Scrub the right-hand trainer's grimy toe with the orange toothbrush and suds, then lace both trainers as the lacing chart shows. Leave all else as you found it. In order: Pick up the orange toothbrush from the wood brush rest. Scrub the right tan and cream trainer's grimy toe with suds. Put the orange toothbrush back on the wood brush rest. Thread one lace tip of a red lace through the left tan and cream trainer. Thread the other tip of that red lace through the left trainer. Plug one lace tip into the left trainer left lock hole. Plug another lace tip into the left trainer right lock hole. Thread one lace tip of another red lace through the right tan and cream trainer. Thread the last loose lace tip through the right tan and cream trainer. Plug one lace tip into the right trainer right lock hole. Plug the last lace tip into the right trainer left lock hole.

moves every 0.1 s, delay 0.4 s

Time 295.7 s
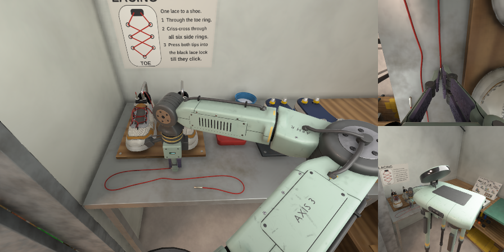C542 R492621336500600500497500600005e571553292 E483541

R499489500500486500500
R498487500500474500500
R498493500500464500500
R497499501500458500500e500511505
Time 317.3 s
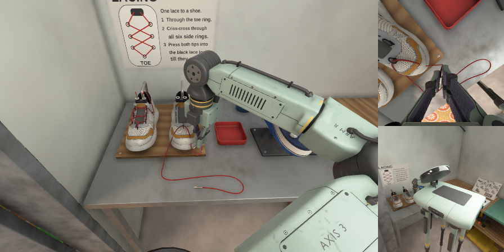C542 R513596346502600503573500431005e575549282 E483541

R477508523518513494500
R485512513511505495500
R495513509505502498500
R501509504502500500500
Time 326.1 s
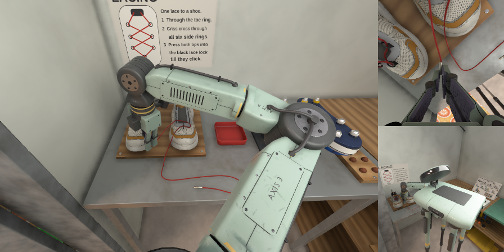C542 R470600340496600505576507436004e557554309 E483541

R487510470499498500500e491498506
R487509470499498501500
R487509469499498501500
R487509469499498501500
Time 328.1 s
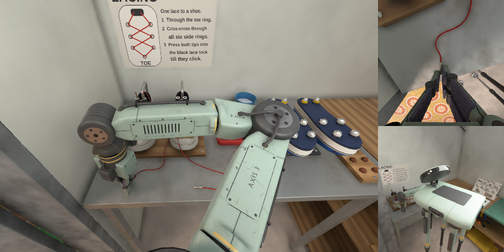C542 R458615315499600498596500471004e549559316 E483541

R496511481
R498507489
hold
hold
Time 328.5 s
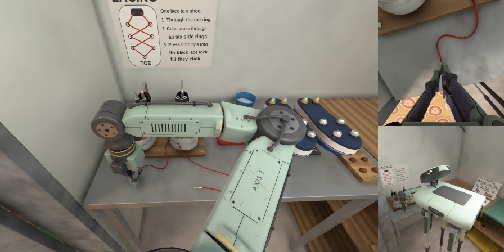C542 R461618318500600499597500478004e551561315 E483541

hold
hold
R500500500501500500510
R500500500501500500506
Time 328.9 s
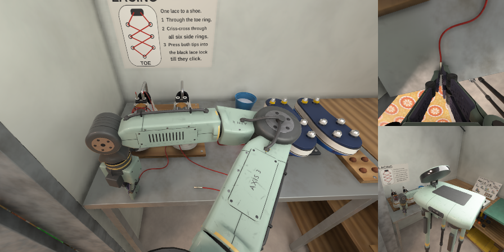C542 R460621312500600500597500478004e550562316 E483541

hold
hold
R500496501500505500524
R500489502500515500500e498489498
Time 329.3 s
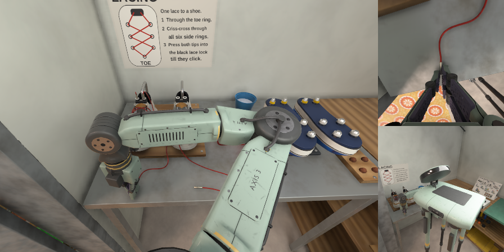C542 R460621312500600500597500478005e550562316 E483541

R501487503499526499500e500484497
R501493503499535500500e501484495
R501499504500542500500e501485495
R501500505500544500500e501485495
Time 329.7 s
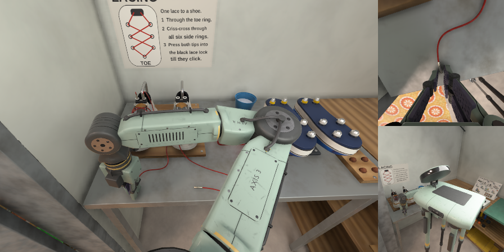C542 R459620313499600500597501475013e550562316 E483541

R501500505500544500500e501485495
R502500505500545500500e500485494
R501500504500544500500e500485494
R501500504500544500500e499487495
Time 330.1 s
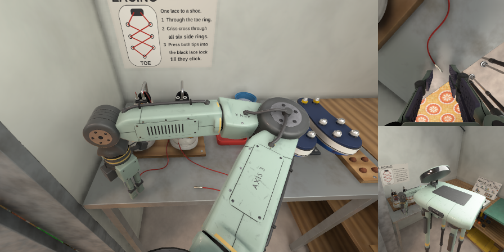C542 R460617314500600500573500432036e550555314 E483541

R501500504500544500500e501501500
R501500505500545500500e501502500
R501500505500545500500e500495498
R501500504500544500500e501502500
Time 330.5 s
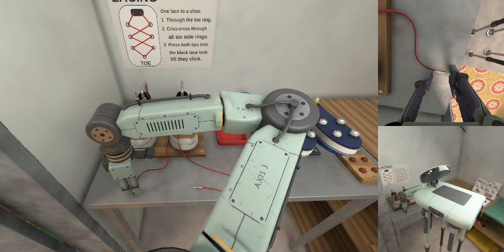C542 R460617316500600500517500401036e550549312 E483541

R501500504500543500500e501505501
R501500505500544500500
R501499505500545500500e500499499
R501500504500545500500e501504501
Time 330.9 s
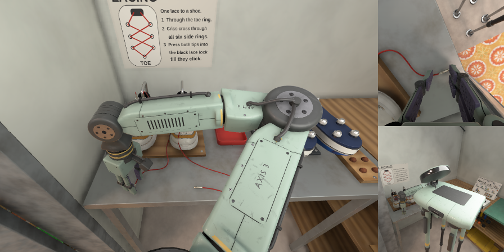C542 R461617318500600500452500412036e550547311 E483541

R501501505500545500500
R501500505500544500500e500498499
R501499503500534500500e501508502
R500500501500517500500
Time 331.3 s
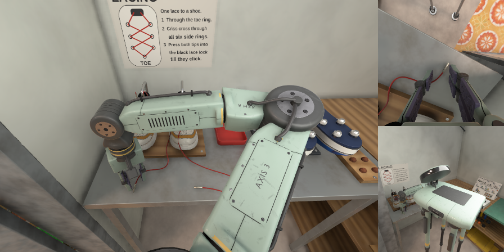C542 R461616320500600500409500459036e551548311 E483541

hold
hold
hold
R497506499500486500479
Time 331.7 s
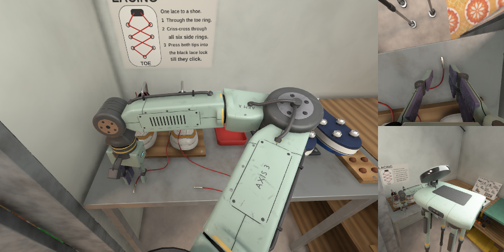C542 R462617322500600500402500519036e551549311 E483541

R494511498500475500500
R495512498500482500500
R499510499500494500468
R500506499
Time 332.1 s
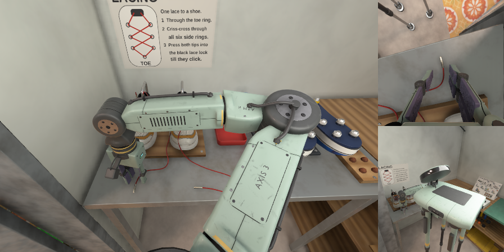C542 R461617322500600500403500523036e551550311 E483541

hold
R500502500500500500500
hold
hold
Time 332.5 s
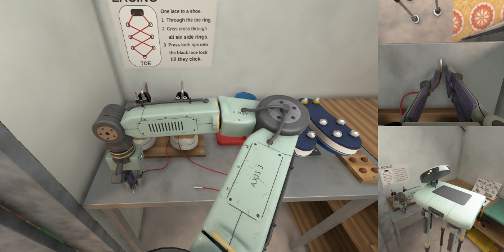C542 R460621321500600500400500499017e550554314 E483541

hold
hold
R501484503500499500500
R504468508500496500500
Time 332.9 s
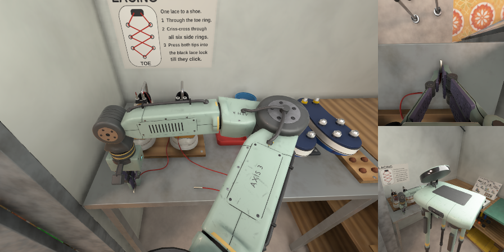C542 R460622321500600500400500499005e550555314 E483541

R514462518500487500500
R524466529500478499500e514498488
R530469536500471499500e515502488
R532471538500468500500e514506490
R532472538500467500500e511504492
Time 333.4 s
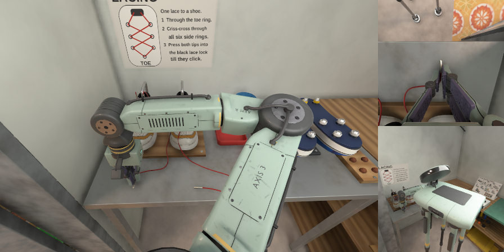C542 R461615322500600500400500496005e551552313 E483541

R533472540502466500500e509492489
R528475541505464501500e508494490
R524478542508462504500e507506495
R517483542511461505500e508516498
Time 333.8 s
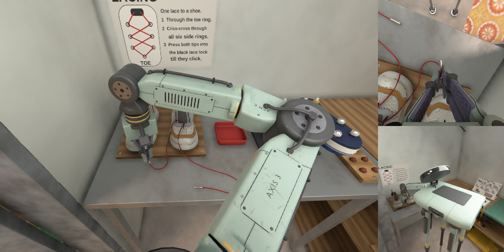C542 R472601336499600500409499458005e557553308 E483541

R513487542515461506500e509521498
R511490541518462506500e510522496
R513494539519465506500
R518502529518475506500
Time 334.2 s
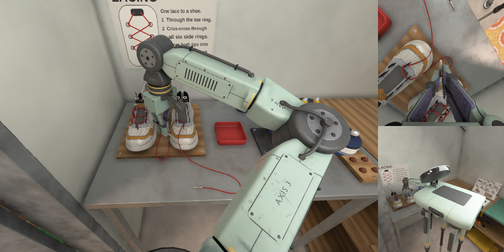C542 R484590354495600504443501418005e561553305 E483541

R522509520516484506500
R514513511511492505500
R504513507
R498509503
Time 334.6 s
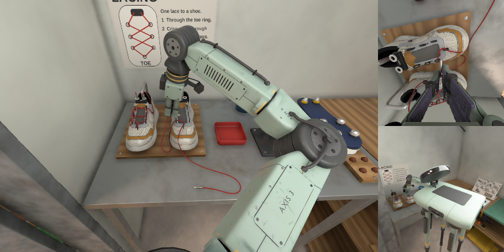C542 R489586369482597518488516402005e564563303 E483541

hold
R500500500
hold
hold
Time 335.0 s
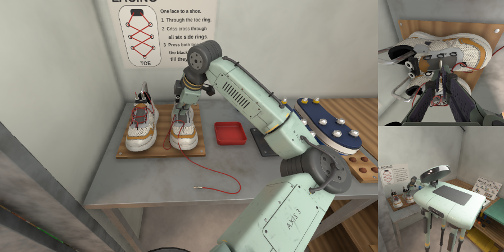C542 R495590377469590532507535407005e570574298 E483541

R503501500
R506501501e504499495
R507502502
R507502501500500500510
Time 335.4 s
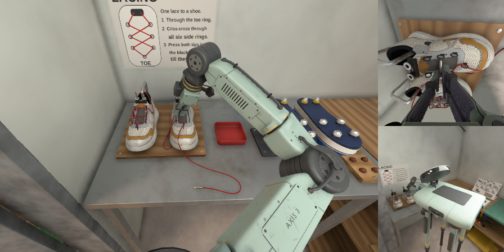C542 R495591377470590531507535407005e570575298 E483541

R504502501500500500504
R502499500501499499540
R504492497504493496538
R507486494507484491500
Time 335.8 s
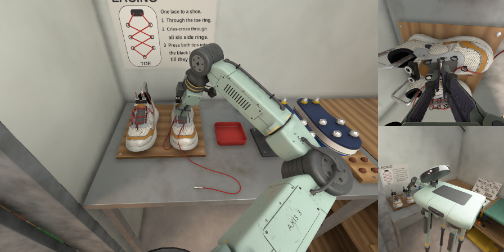C542 R497592377470590531507535407005e571575297 E483541

R507490495512474485500
R505497498515466480500e504493494
R505501499515462478500e503493495
R505501499514461476500e503493495
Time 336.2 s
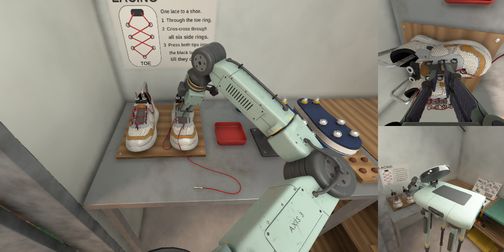C542 R499590377471590533515538409020e571575296 E483541

R505501499514461475500e503493495
R505501498513462475500e503492494
R505501498511462474500
R505501499509465475500
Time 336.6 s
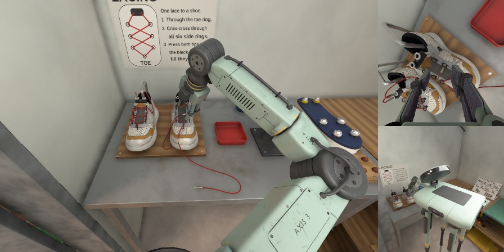C542 R502588375479590539567542439048e573571294 E483541

R503500500506478484500
R501500499502491494500
hold
R500500500500500500500
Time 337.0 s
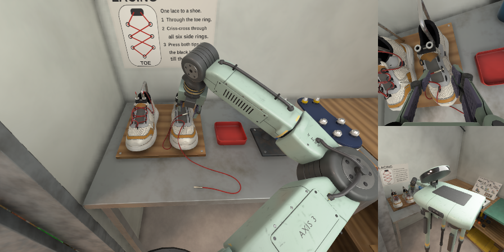C542 R504588375489588546598516493048e574568292 E483541

R500501501
R498507502
R496514503
R496515504
R498511504
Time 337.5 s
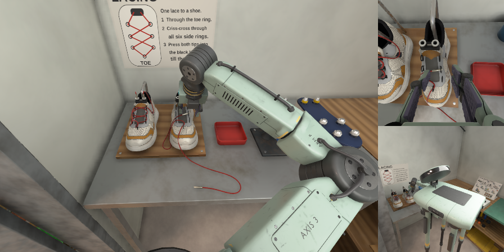C542 R504588375491587548600506507048e575567291 E483541

R502505503500500502500e502502497
R506502502500499503500e504503494
R509500502
R508500502500500500500
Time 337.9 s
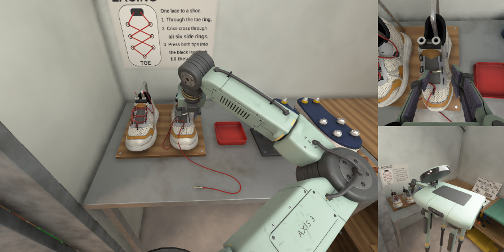C542 R503592376491587548600506507048e574570292 E483541

R508499501500503495500
R509496500500505491500
R504489494500502495500
R500482490500499501500
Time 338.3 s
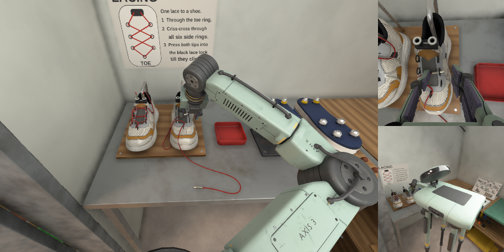C542 R505594377488587548599509508048e575571291 E483541

R499486492
R500495497500499501500
hold
hold
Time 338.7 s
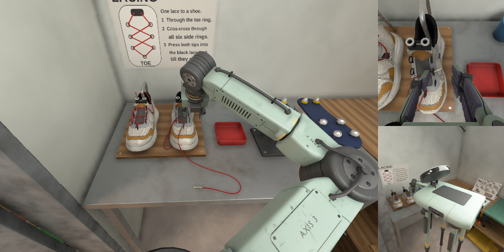C542 R508592376497588548600501504048e575567291 E483541

R501501500500513510474
R502502501500527519500e505512494
R503501501499531523500
R503500500499531524500
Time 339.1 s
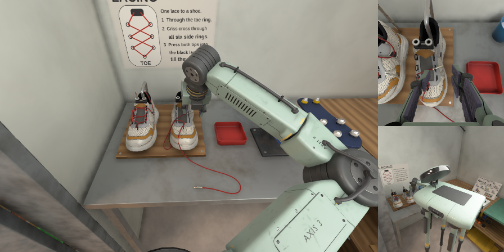C542 R508589374494587548600504506048e576567289 E483541

R504501500498531525500
R503502501498531524500e504517493
R503502501497531525500
R503501500496529525500
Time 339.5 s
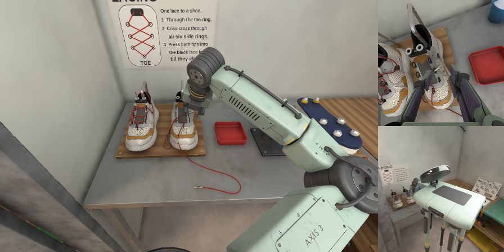C542 R508589374490586550594525476035e577571288 E483541

R504501500495530525500
R503501501495528524500e501516495
R501501501497517515500
R500501500499506505500
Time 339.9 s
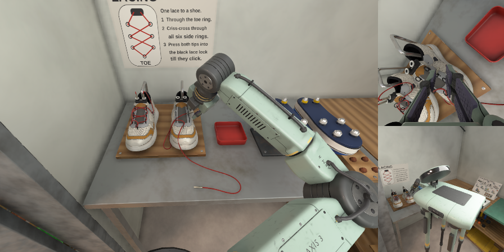C542 R510589375484583554564550442022e579579285 E483541

hold
hold
hold
Re505485493
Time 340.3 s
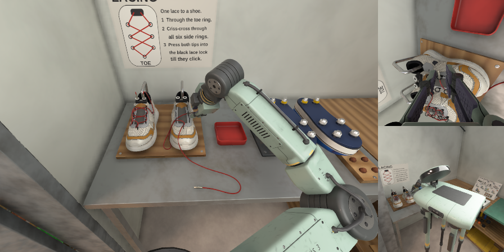C542 R511590375477579557514560421022e579586283 E483541

Re508471488
hold
Re506463485
Re506453481
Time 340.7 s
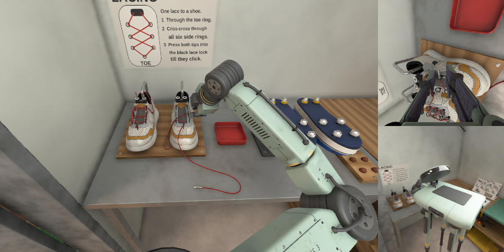C542 R511590375477579557513560421022e579586283 E483541

Re503455482
Re500472489
hold
hold
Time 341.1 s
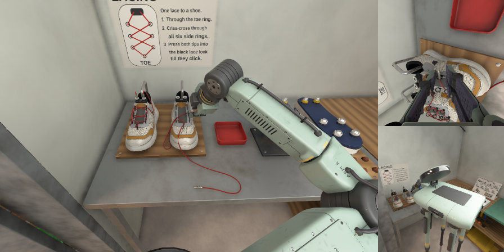C542 R511590375478579557513560421022e582574278 E483541

hold
hold
R501501503496494502492
R501503507492488504500e497509512
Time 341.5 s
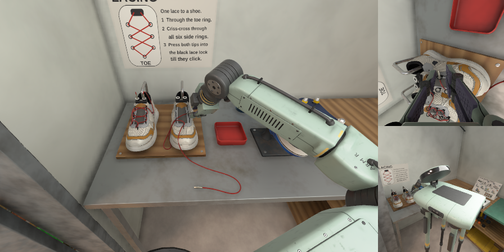C542 R511590375478579557513560421022e583561273 E483541

R501504509490486505500
R500503508490485506500
R500502507491485507500
R501503508492485507500
R500503508493486507500
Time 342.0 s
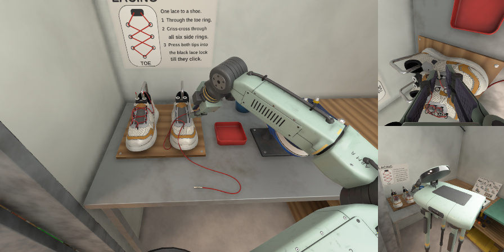C542 R511590376471582550518556419018e582563276 E483541

R500504507493487507500e489510521
R497506505496492505500e493506512
R495508503499497502486
R496506501
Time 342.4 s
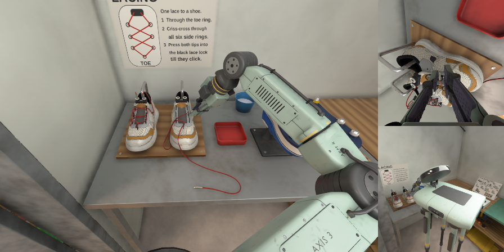C542 R512592379454583530531547418014e579569284 E483541

hold
hold
hold
hold
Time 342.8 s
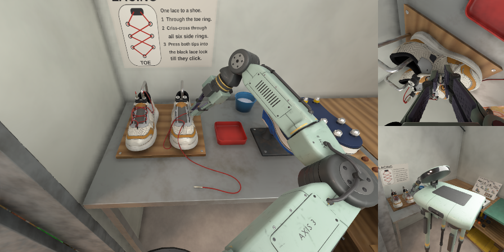C542 R510594382444581518539544419014e575572291 E483541

hold
hold
R502500501
R504499502
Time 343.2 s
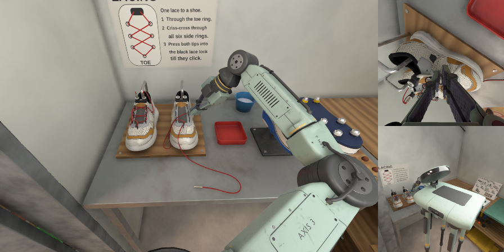C542 R510594382444581518539545419005e575572291 E483541

R505498502
R505498501499502499500
R504498496492514492500
R503498490486528485500e497456497
R502498487485536481500e493445496
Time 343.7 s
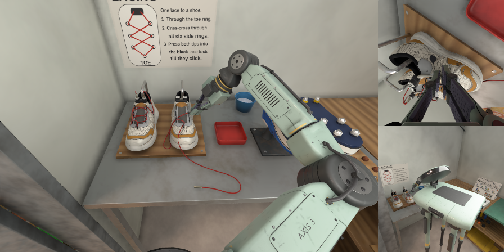C542 R511594382445581518539545419005e575572291 E483541

R503498486487538481500e488445498
R503498486490537482500e484456502
R504498485493538482500e485477510
R504500480495540485500e490490509
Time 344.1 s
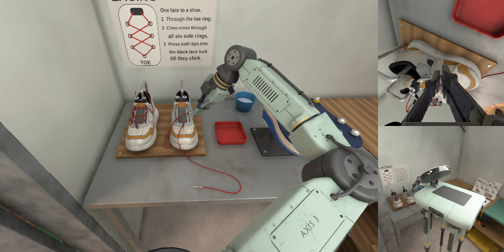C542 R512593380457588519525532409005e575564290 E483541

R503503473496542490500e494487500
R505509460495543499500e504488485
R506514449493543507500e516496472
R506517444493539510500e520501466
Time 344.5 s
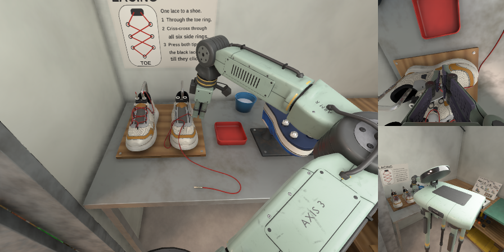C542 R514593374494598519477517404005e570547291 E483541

R506518445492533509500e520504464
R505518449494525506500e518504464
R505516454495516504500e514504467
R504516457497509502500e513505467
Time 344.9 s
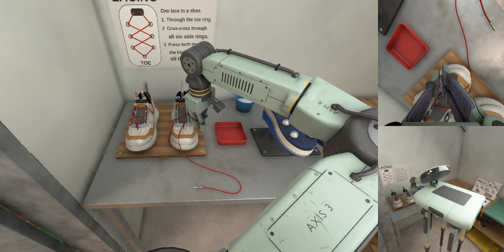C542 R516596358507599510425512435005e572543285 E483541

R504516459499505501500e512507466
R505516460499503501500e510507466
R506517458499503501500e509508462
R505517458499503501500e508508461
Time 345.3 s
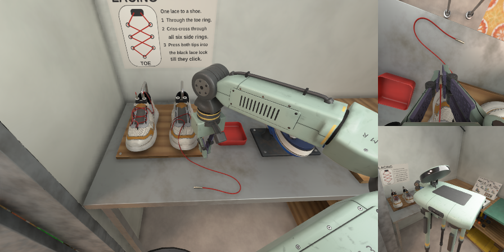C542 R518604336501600501406501467005e579544269 E483541

R502515463500503500500
R491508493500506500500
R479501525499509500500
R472497541499511500500e491502563
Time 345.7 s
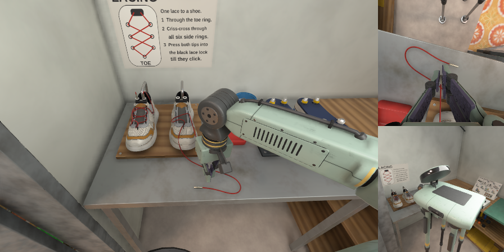C542 R520611319500600500404500473005e584547254 E483541

R471496541500511500500e488505559
R471497537501511500500
R474499529501510500500
R484504505501506500500
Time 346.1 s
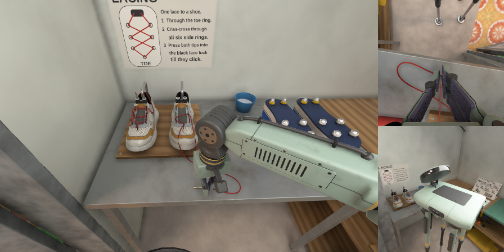C542 R517615315500600500402500482005e584547254 E483541

R495508483
R500510475
R501511479e506502487
R500508488
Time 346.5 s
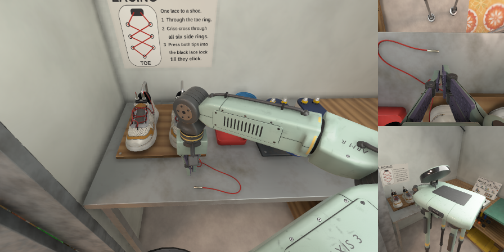C542 R505614330500600499400500498005e577547277 E483541

R500503495
hold
hold
R500500500500500500510
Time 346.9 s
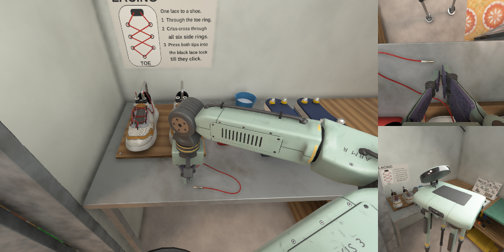C542 R504618322500600501400500500005e579547273 E483541

R500500500500500500506
hold
hold
R500499500500498500524
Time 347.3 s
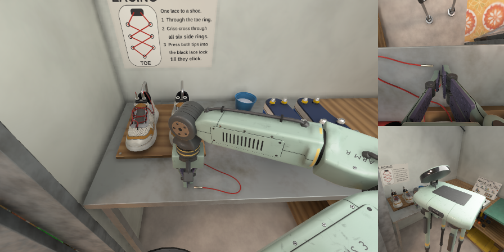C542 R504618321500600500400500500005e579547273 E483541

R500492501500491500500
R500487502500481500500
R500490504500469500500e502508503
R500497505500460500500e503514506
